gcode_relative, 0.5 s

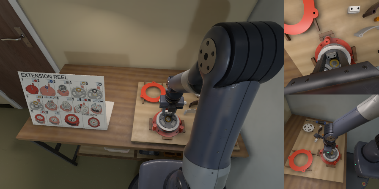R 409 47 876, 0 0 -100, 0 -100 0, 41. Base. Camera 17 159 1511, 62 4 -78, 7 -100 0

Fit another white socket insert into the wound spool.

G91 G1 X35.5 Y-33.8 Z16.9 A0.0 B0.0 C25.0 S22.7
